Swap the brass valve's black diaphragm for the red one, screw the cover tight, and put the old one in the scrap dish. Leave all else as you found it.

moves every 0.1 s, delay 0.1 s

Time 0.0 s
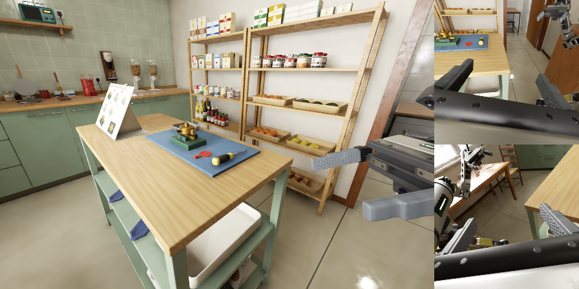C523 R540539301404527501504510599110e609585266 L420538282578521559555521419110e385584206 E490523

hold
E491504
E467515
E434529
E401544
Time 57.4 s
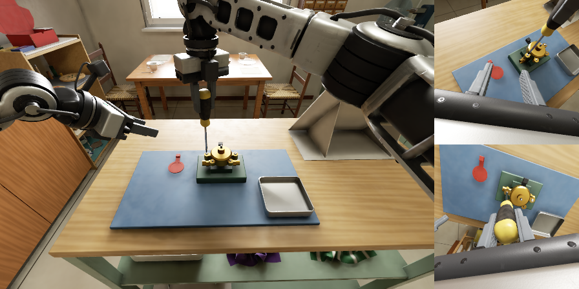C541 R491560351500600500590500543029e548520309 L456568341548567557576500435048e379536259 E494540

R500500500500559500500
R500500500500559500500
R500500500500558500500
R500500500500558500500
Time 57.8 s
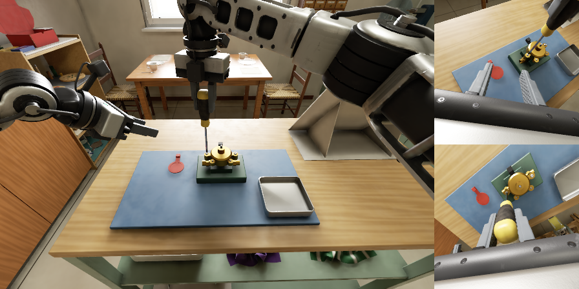C541 R491560351500600501585500448029e548520309 L456568341548567556576500435048e379536259 E494540

R500500500500559500500
R500500500500555500500
R500503500500534500500
R500506500500508500500
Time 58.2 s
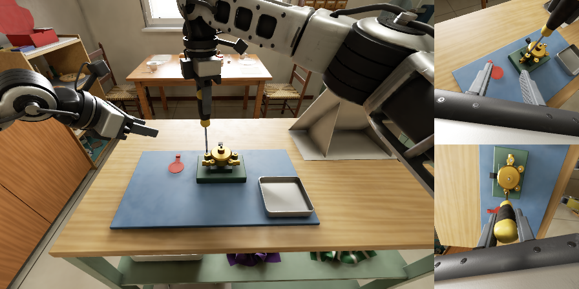C541 R491560351501600500529500404029e548519309 L456568341548567557576500435048e379536259 E494540

R500505500500478500500
R500503500500454500500
R500503501500443500500
R500503501499440500500
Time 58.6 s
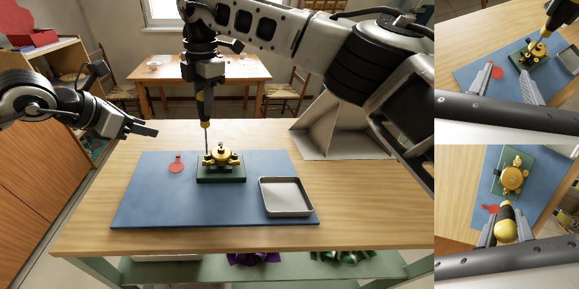C541 R491561351500600501567500425029e548520309 L456568341548567557576500435048e379536259 E494540

R500503501500440500500
R500503500500440500500
R500503500500441500500
R500503500500441500500
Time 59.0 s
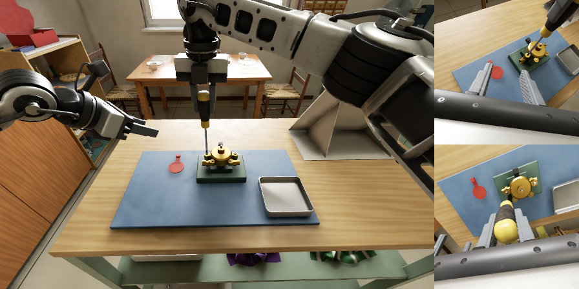C541 R491561351500600501599500515029e548521310 L456568341548567557576500435048e379536259 E494540

R500503500500440500500
R500503500500440500500
R500503500500440500500
R500503500500440500500
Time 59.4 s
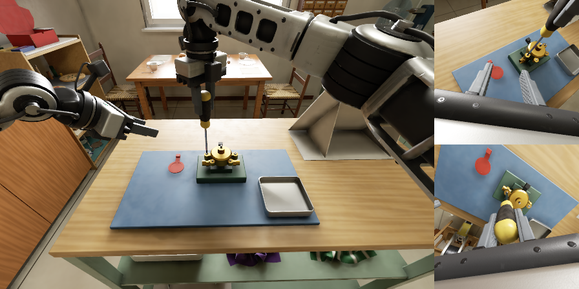C541 R491561351500600501552500586029e548521310 L456568341548567557576500435048e379536259 E494540

R500503500500441500500
R500503500500441500500
R500503501499440500500
R500503501499440500500
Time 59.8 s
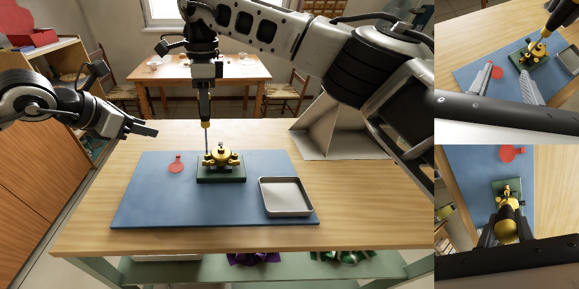C541 R491561351500600500478500598029e548521310 L456568341548567557576500435048e379536259 E494540

R500503500500440500500
R500503500500440500500
R500503500500441500500
R500503500500441500500
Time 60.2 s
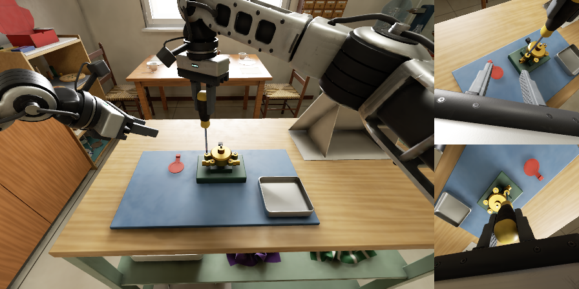C541 R491561351500600500406500535029e548522310 L456568341548567557576500435048e379536259 E494540

R500503500500440500500
R501503501500444500500
R500503501500465500500
R500503501500487500500
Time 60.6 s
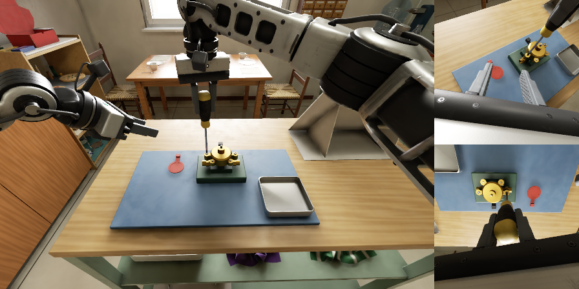C541 R491561351500600500406500466029e548522310 L456568341548567557576500435048e379536259 E494540

hold
hold
R500500500500499500500
R500497500500503500500
R500496500500524500500
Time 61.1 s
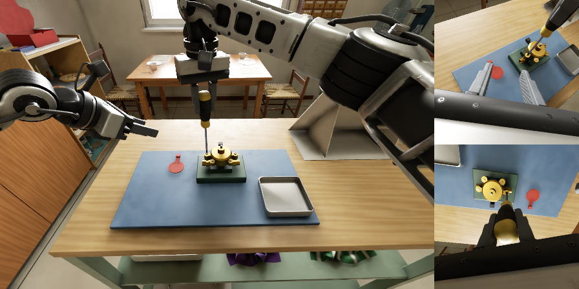C541 R491560351500600500407500462029e548522310 L456568341548567556576500435048e379536259 E494540

R500497500500546500500
R500499500500556500500
R499500500500558500500
R499500500500558501500
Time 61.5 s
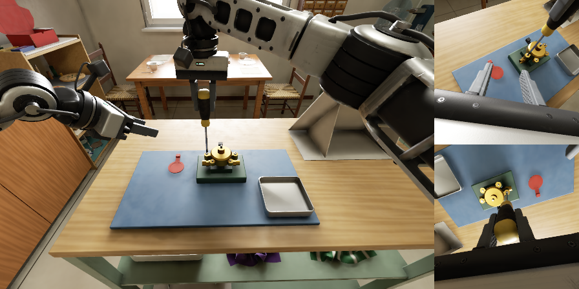C541 R491560351500600500402500518029e548521310 L456568341548567557576500435048e379536259 E494540

R500499500500558501500
R500499500500558500500
R500500500500559500500
R500500500500559500500
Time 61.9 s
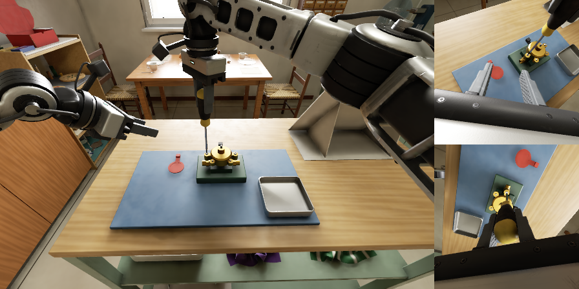C541 R491559351500600500450500587029e548521309 L456568341548567557576500435048e379536259 E494540

R500500500500558500500
R500500501500558500500
R500500500500559500500
R500500500500559500500
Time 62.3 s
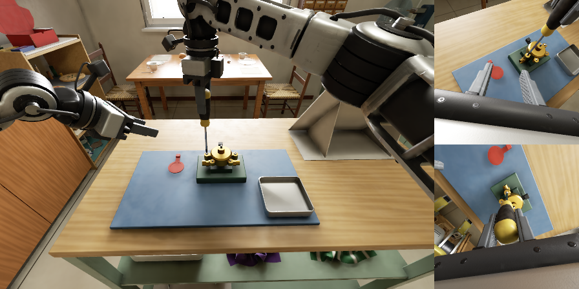C541 R491560351500600500535500594029e548520309 L456568341548567557576500435048e379536259 E494540

R500500500500558500500
R500500500500558500500
R500500500500558500500
R501499500500559500500
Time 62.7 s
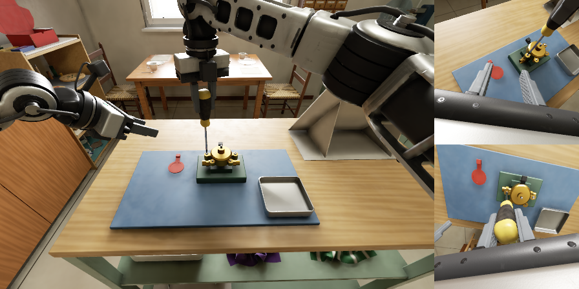C541 R491560351500600500598500522029e548520309 L456568341548567556576500435048e379536259 E494540

R501499500500559500500
R501500500500558500500e499502501
R500500500500558500500
R500500500500559500500
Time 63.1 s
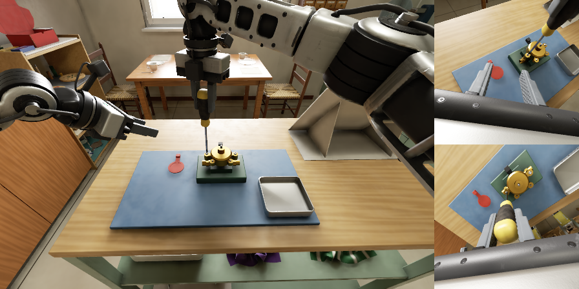C541 R491560351500600500579500439029e548520309 L456568341548567556576500435048e379536259 E494540

R500500500500555500500
R500503500500534500500
R500506500500508500500
R500505500500478500500
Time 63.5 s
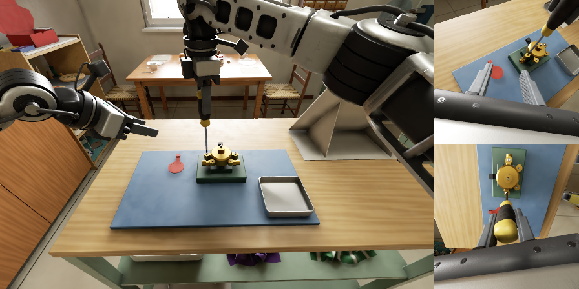C541 R491560351500600500528500404029e548520309 L456568341548567557576500435048e379536259 E494540

R500504500500454500500
R500503501500443500500
R500503501500441500500
R500503500500440500500
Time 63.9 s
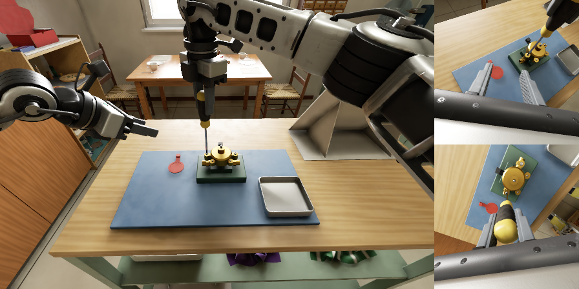C541 R491561351500600501575500433029e548520310 L456568341548567557576500435048e379536259 E494540

R500503500500440500500
R500503500500441500500
R499503500500441500500
R499503500500440500500
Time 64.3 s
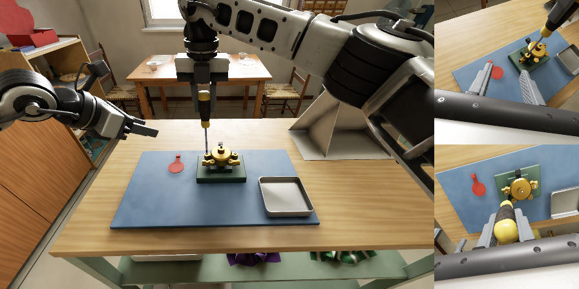C541 R491560351500600501597500525029e548521310 L456568341548567557576500435048e379536259 E494540

R500503500500440500500
R500503500500441500500
R500503500500441500500
R500503501500440500500
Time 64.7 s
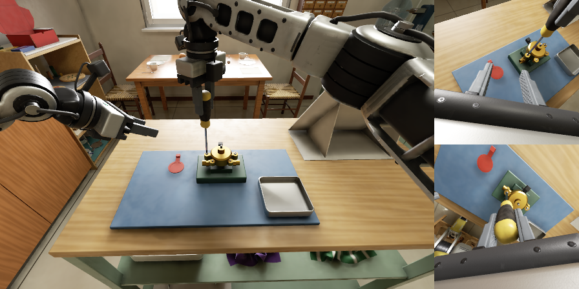C541 R491560351500600501552500586029e549521310 L456568341548567557576500435048e379536259 E494540

R500503501500440500500
R500503500500441500500
R500503500500441500500
R500503500500440500500
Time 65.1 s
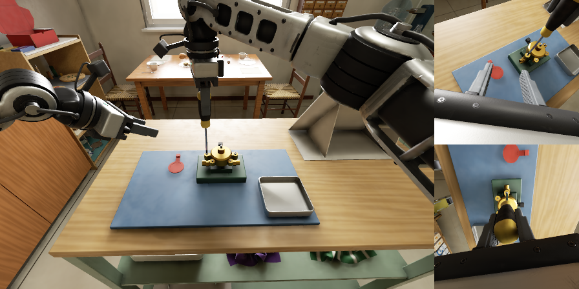C541 R491560351500600500467500594029e548521310 L456568341548567557576500435048e379536259 E494540

R500503500500440500500
R500503500500440500500
R500503501500441500500
R500503501500441500500
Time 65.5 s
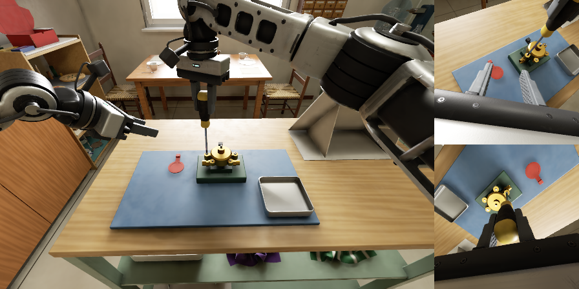C541 R491560351500600500403500524029e548522310 L456568341548567557576500435048e379536259 E494540

R500503501500444500500
R500503500500465500500
R500503500500487500500
hold
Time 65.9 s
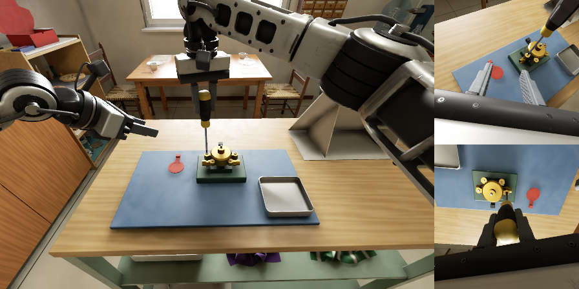C541 R491560351500600500407500464029e548522310 L456568341548567557576500435048e379536259 E494540

hold
R500500501
R500497501500503500500
R500496500500524500500
